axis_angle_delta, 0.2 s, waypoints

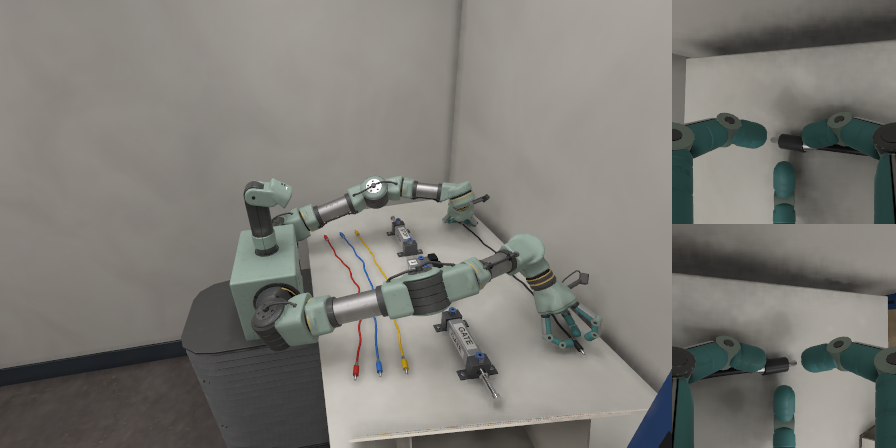R 745 -356 24, 37 -56 -75, -52 -79 33, 32, tips 0 -24 133, 20 12 132, -20 12 133. L 736 262 22, 33 58 -75, 56 -76 -34, 31, tips 0 24 133, 20 -12 133, -20 -12 132. Base. Camera 166 -866 718, 7 87 -49, 99 -13 -9

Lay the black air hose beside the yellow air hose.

right position: -0.6 -0.5 -1.6; rotation: 0.15 0.02 -0.99 3.5; gripper: 3.2; thumb: 0.0 0.1 0.0; index: 0.0 0.0 0.0; middle: 0.0 0.0 0.0
left position: -0.6 0.5 -1.5; rotation: -0.13 0.02 0.99 3.5; gripper: 3.1; thumb: 0.0 0.0 0.0; index: 0.0 0.0 0.0; middle: 0.0 0.0 0.0
base: 0.0 0.0 0.0
